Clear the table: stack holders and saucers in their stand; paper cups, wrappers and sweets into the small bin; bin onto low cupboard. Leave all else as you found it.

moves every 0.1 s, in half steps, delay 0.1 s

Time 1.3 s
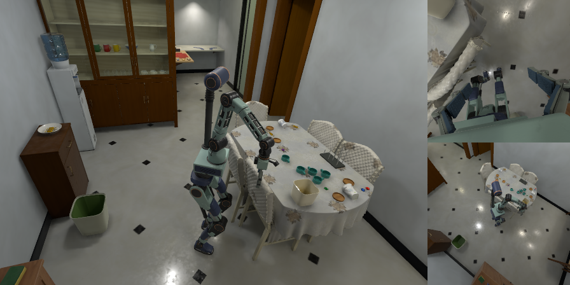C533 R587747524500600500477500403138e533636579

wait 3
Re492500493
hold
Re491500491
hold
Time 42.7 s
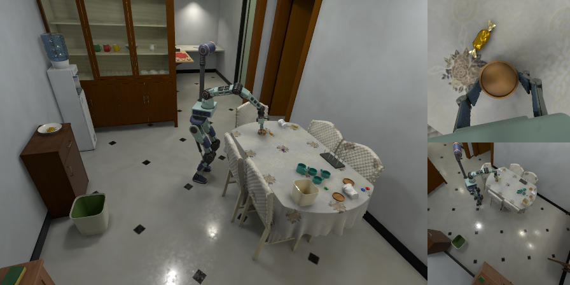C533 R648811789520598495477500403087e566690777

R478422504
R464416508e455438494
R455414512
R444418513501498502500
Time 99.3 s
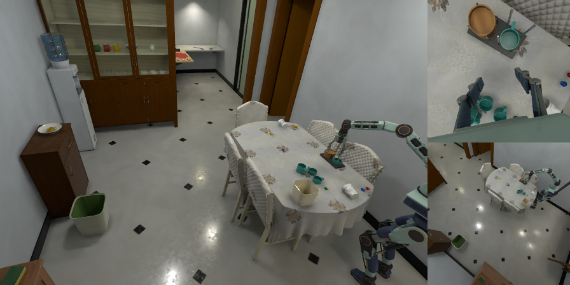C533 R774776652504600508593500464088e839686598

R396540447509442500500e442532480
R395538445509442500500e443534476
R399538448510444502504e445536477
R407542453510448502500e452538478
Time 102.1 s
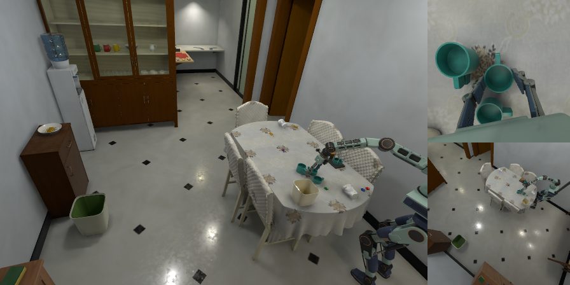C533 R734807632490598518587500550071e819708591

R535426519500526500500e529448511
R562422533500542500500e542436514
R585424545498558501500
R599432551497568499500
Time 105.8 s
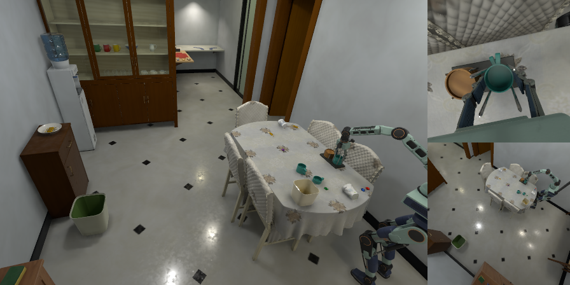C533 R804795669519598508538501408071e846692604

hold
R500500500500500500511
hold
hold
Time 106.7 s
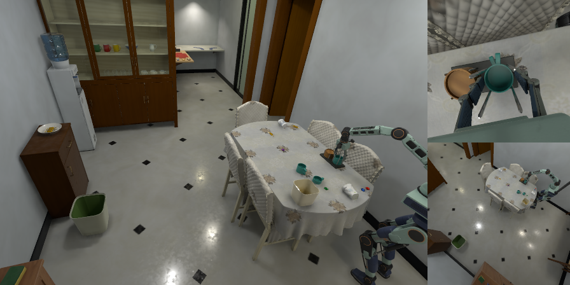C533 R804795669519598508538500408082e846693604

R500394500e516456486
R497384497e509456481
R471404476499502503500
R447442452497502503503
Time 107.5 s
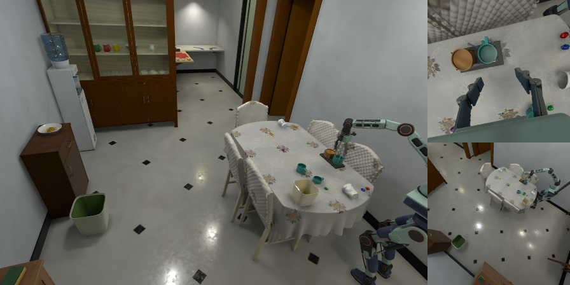C533 R787771653514599506537500407087e843679595

R404536417497504508500e462514485
R407536418497502508504e458516482
R406534416495502509500e455518479
R408536415495504509500e452524478
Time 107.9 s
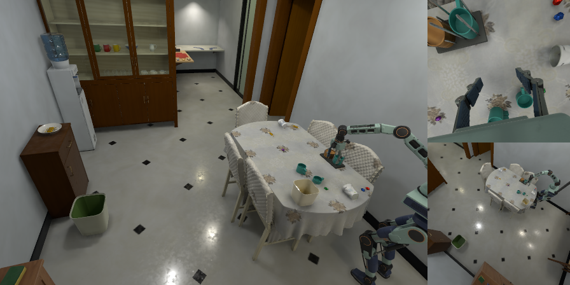C533 R766779635509600504534500406091e833682591

R408534419497504508500e451528476
R408534419497502508503e450532473
R410534420498502510500e449532471
R418536428497502508500e453538471
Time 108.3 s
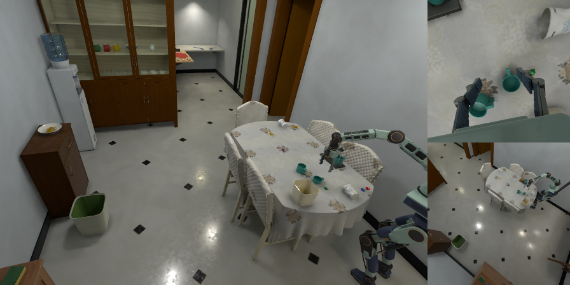C533 R746786616504600501532500405094e822689585

R441538448498502505500e466536478
R468540473500502504500
R489532490
R497520497
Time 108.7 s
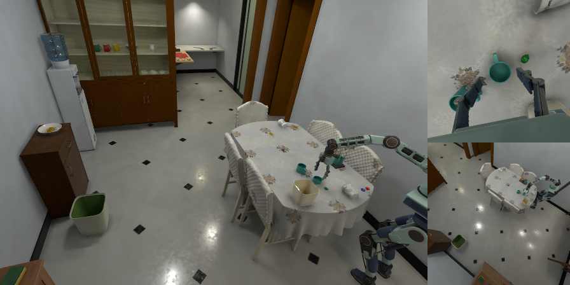C533 R735795607500600500530500405094e814697580

R499510498
R500506500
hold
hold
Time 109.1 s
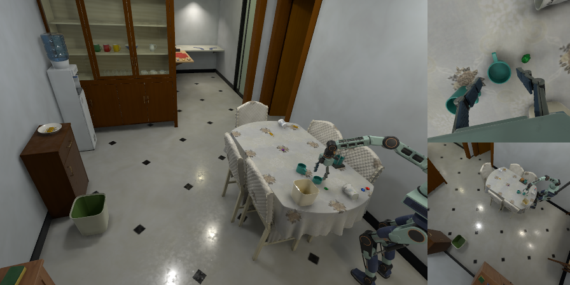C533 R735797606500600500531500405094e813697580

hold
R500510500
R500524500
R499536498500498500500
R497540499
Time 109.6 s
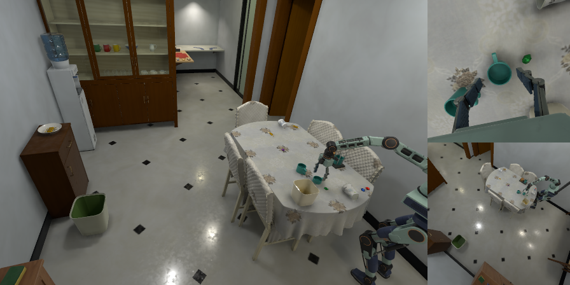C533 R735799606500600500531500405094e813699581

R497536499
R500528500500500500473
R501516502
R501508502
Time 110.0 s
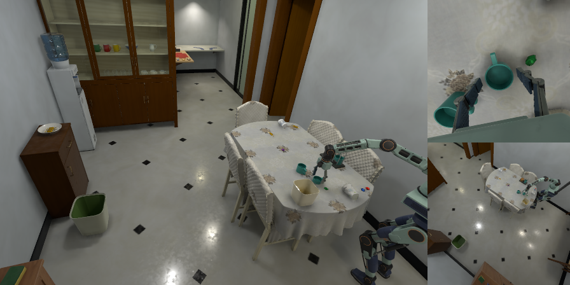C533 R735807606500600500532500405091e812703581

hold
hold
R500474500
R503446503500500500492
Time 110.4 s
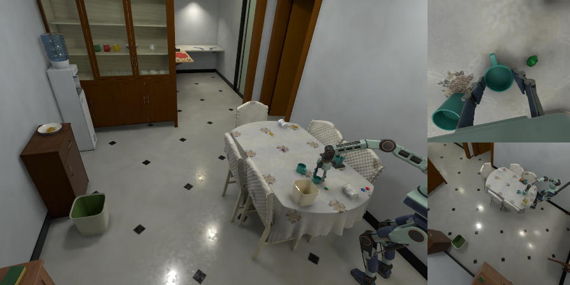C533 R735807606500600500532500405072e812703581

R515424513
R529420524e536448516
R548424542498500501500
R564432558
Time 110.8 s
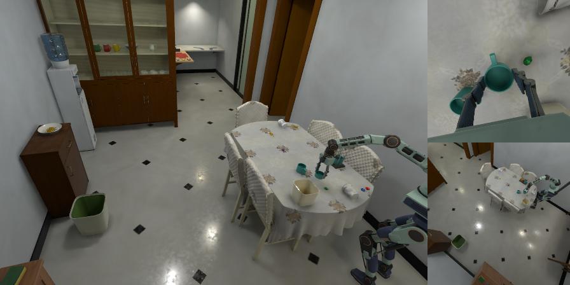C533 R738793609500600500531501405072e816694582

R578444568
R583452574
R586456577
R585456575499502498500
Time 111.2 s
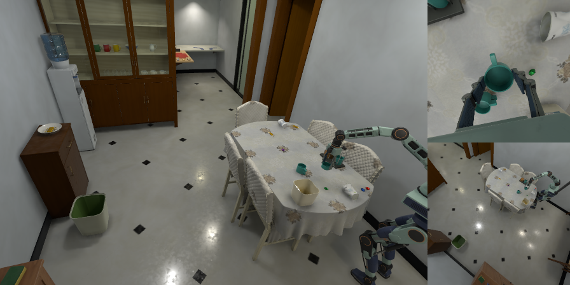C533 R754781623499600500531500405072e830682588

R585456575e559478523
R585456575e557482524
R586456577e553484519
R585456575e550488517
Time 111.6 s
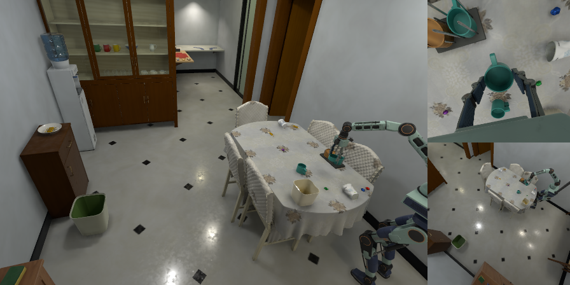C533 R772771640499600500531500405072e843677593

R585458575e547494516
R584458576e541498516
R585462573e536504516
R577472566e532510516
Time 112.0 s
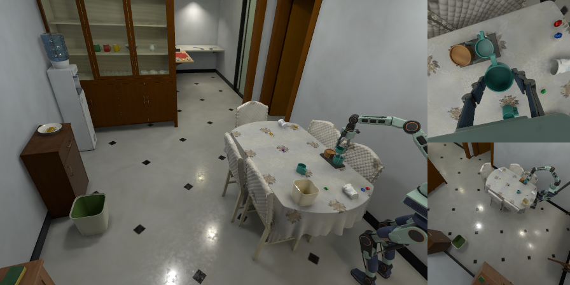C533 R791761657499600499531500405072e853675597

R558488550e523512516
R538504535502502499500
R519516518
R508514507
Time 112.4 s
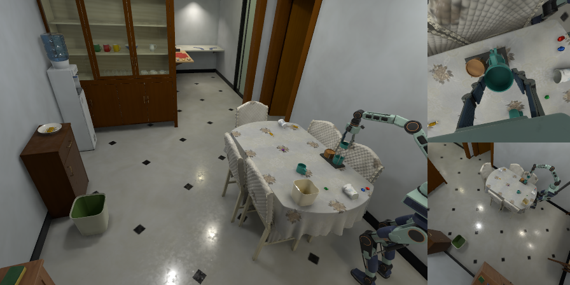C533 R804758668499600499530500405072e859677601

R501508502
R500504500
hold
R500500500
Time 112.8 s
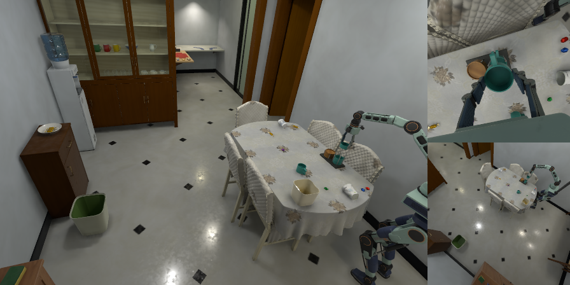C533 R805760669500600500530500405072e859678601

hold
hold
R498516501
R497530499
R497538499
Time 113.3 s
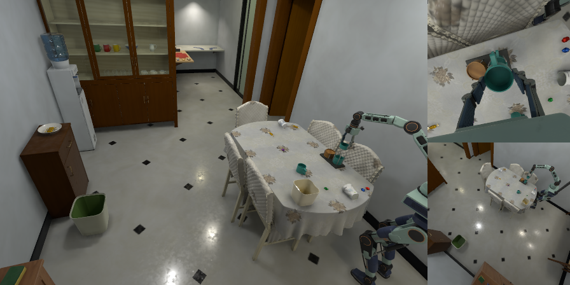C533 R805763669500600500530500405072e859678602

R500536500
R502542499
R500548500
R501556502
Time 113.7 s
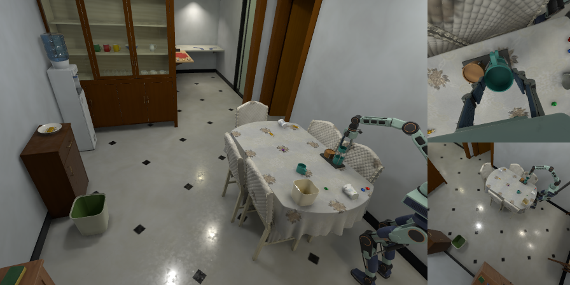C533 R805772669500600500530500405072e858680603

R500562500
R501558502e502526514
R500546500
R501530502
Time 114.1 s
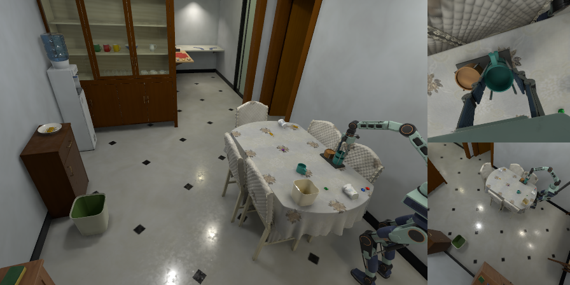C533 R805784669500600500530500405072e858685605

R500518500
R500512500
R501508502
R501504502
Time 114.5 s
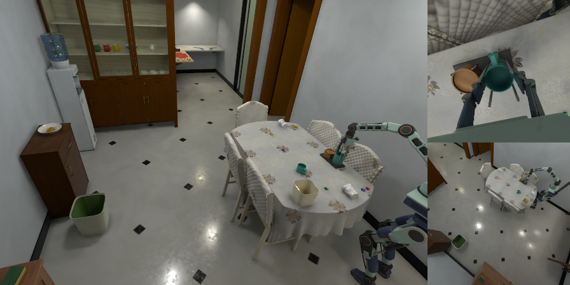C533 R805788669500600500530500405072e858687606

hold
hold
R501500502500500500510
hold
hold
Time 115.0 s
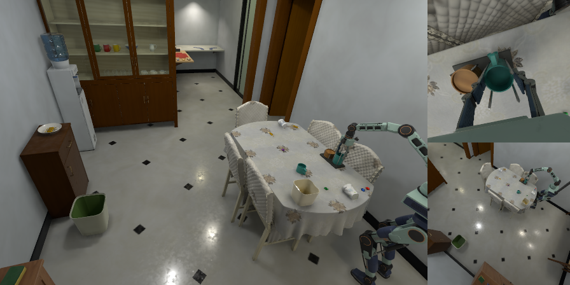C533 R805788669500600500530500405074e858688607

hold
R499500498
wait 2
R500466500
R497428499500498500500
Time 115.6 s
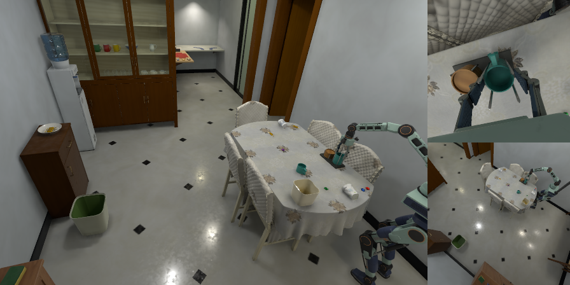C533 R805788669500600500530500405082e858688607

R487398495501492497500
R468398488502482495503
R431432475503462492500
R400474465505444487500e429524484
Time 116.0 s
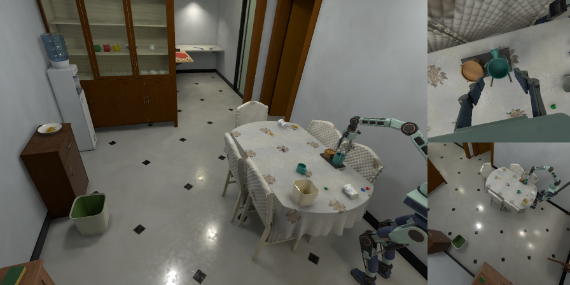C533 R801769668501600501536501407084e856681602

R384508459508434485500
R384524459509434487503
R384526459513434490500
R380526461514434491500
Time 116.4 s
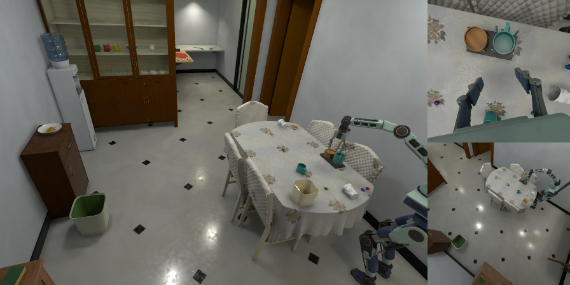C533 R779768660509599508574499432088e839687598

R380526459515434493500
R381526458515434495503
R384524459517434499500
R383524462516434501500e455532470
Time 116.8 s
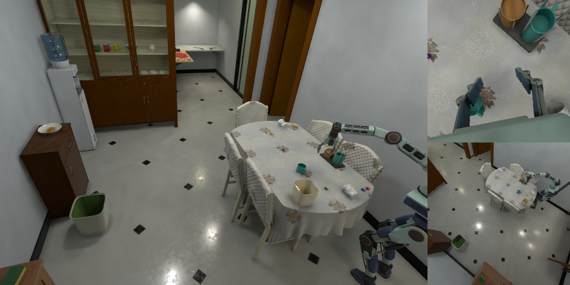C533 R750774649506597524598499483091e820696587

R381524462517434503500
R381526462515436504503
R390526463514440507500
R403532468514446507500
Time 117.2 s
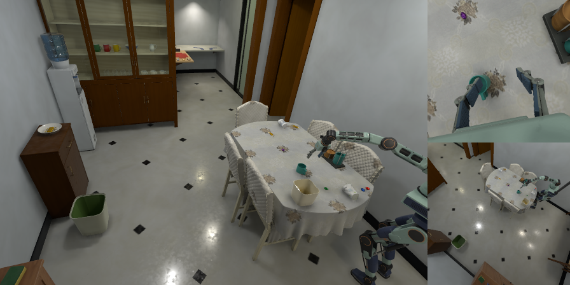C533 R727778642492594534597499525094e812704581

R432532481510462507500
R457532487505478506500
R479524497502488504500
R491518500
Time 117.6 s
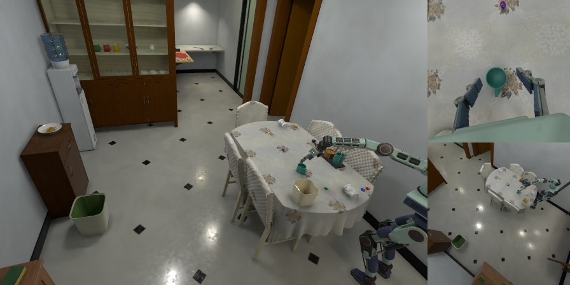C533 R712785636479591536585499553094e807711577

R496510502501500502500
hold
R501500502
hold
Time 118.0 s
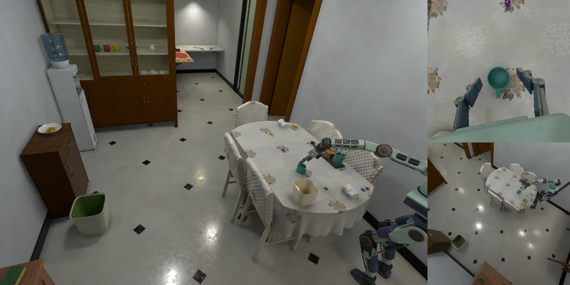C533 R711788636477591536584499555094e807713577

hold
R497514499498484501500
R497530499498472501500
R498542501501474502500
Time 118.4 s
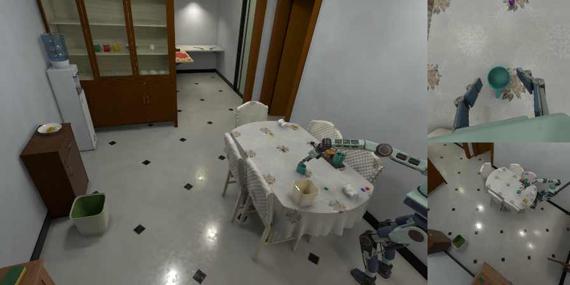C533 R710790636475591533579500561094e807713578

R497548499501484502500
R499550498
R500550500
R500540500500500500500
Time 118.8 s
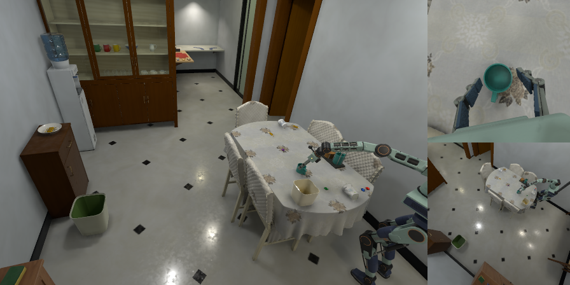C533 R710801636471591531573500568094e809716581

R500532500500500500472
R498518501
R500508500
hold
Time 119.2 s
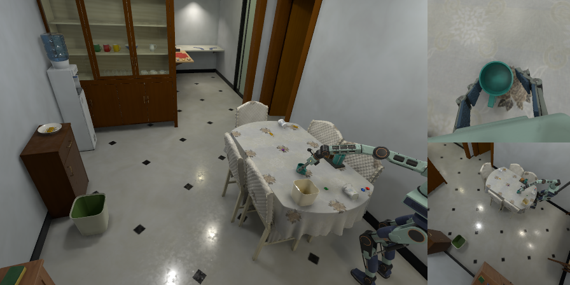C533 R710806636471591531573500568083e808721581

R500500500
hold
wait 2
R500500500500500500490
hold
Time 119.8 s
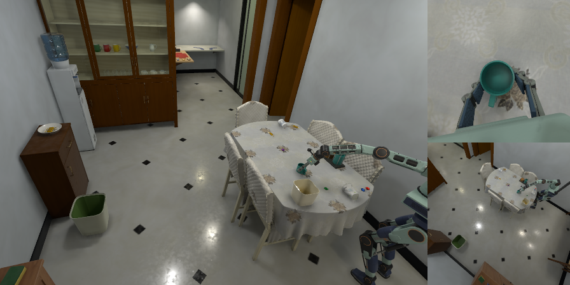C533 R710807636471591531573500568072e808721581

hold
R505474502500496500500
R516448506500492500500e530448530
R542430516500486500500
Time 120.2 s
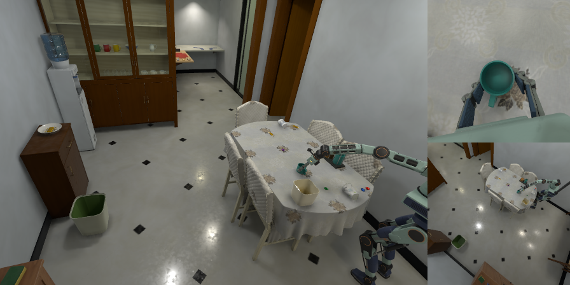C533 R710805636470590531572500569071e809718582

R567434522497476499500
R588436532497468499500
R603444536497464499500
R610450537498460501500
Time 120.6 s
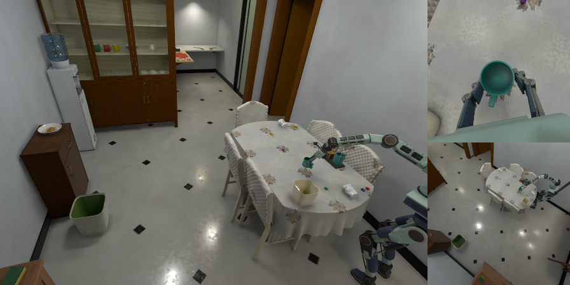C533 R723791641466590526560500580071e825700594

R608450538498460501500
R608450538497460499500e620482546
R608450538499460498500e616496541
R611452539499460498500
